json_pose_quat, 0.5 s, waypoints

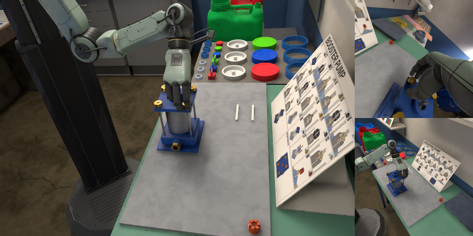R 485 288 1004, 0 0 -100, 75 -66 0, 41, tips 17 23 149, 31 82 150, 8 83 149, -13 49 80. Base. Camera 1186 -53 1548, -73 31 -61, 48 87 -13
{"arm": {"position": [0.485, 0.288, 1.004], "rotation": [0.000, -0.911, -0.412, 0.000], "gripper": 0.041, "thumb": [0.017, 0.023, 0.149], "index": [0.031, 0.082, 0.150], "middle": [0.008, 0.083, 0.149], "ring": [-0.013, 0.049, 0.080]}, "base": [0.000, 0.000, 0.000]}

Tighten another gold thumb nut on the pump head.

{"arm": {"position": [0.483, 0.290, 1.023], "rotation": [0.001, -0.906, -0.423, 0.000], "gripper": 0.034, "thumb": [0.019, 0.030, 0.149], "middle": [0.008, 0.083, 0.150], "ring": [-0.013, 0.048, 0.079]}}
